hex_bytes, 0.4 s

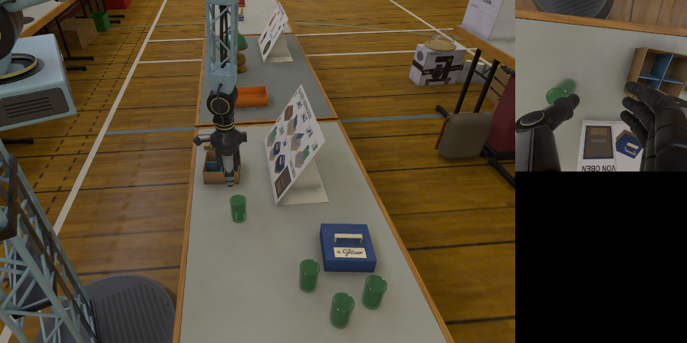R -107 757 968, 0 100 6, -11 -6 99, 75, tips 0 -50 176, 30 49 178, 0 48 178, -30 49 178. Base. Camera 893, -1 62 79, 100 1 0

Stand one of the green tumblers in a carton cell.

71548579B87680B77E7DA800800800800800800800800800800800800800800800
